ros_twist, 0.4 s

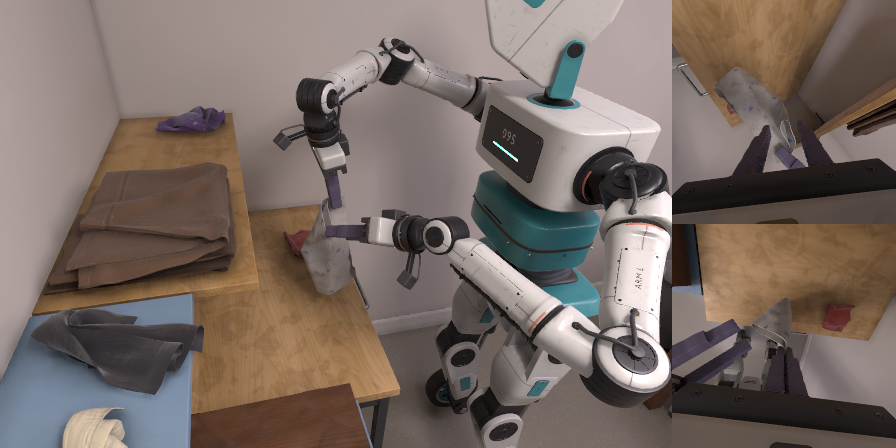R 499 -63 1081, -20 -15 -97, 8 -99 14, 3. L 502 21 1052, 53 -74 -43, 83 32 46, 49. Base. Camera 677 757 1575, -18 -81 -55, -98 20 3

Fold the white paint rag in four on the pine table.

right_twist: {linear: {x: 0.000, y: 0.000, z: 0.000}, angular: {x: 0.00, y: 0.00, z: 0.00}}
right_gripper: {position: 0.004}
left_twist: {linear: {x: 0.033, y: -0.060, z: -0.023}, angular: {x: 0.04, y: -0.06, z: -0.03}}
left_gripper: {position: 0.047}
cmd_vel: {linear: {x: 0.000, y: 0.000}, angular: {z: 0.000}}
